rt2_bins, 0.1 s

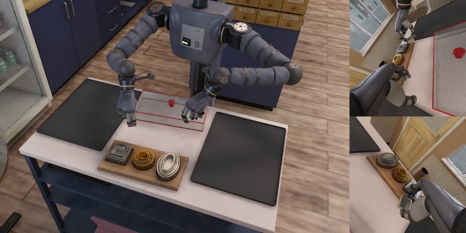R 638 -26 113, -1 0 -100, 86 50 -1, 31, tips 15 22 125, 24 68 126, 6 69 125, -10 43 56, -22 42 51. L 506 203 126, 1 1 -100, -78 62 0, 50, tips 15 -14 125, 24 -79 126, 6 -80 126, -10 -40 66, -21 -39 59. Base. Camera 1425 583 1039, -66 -34 -68, -47 88 2

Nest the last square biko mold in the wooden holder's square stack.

0 142 130 128 128 128 118 212 128 128 128 128 128 128 128 128 128 128 128 128 128 128 128 118 112 128 128 128 137 122 128 128 128 128 128 128 128 128 128 128 128 128 128 128 128 128 128 128
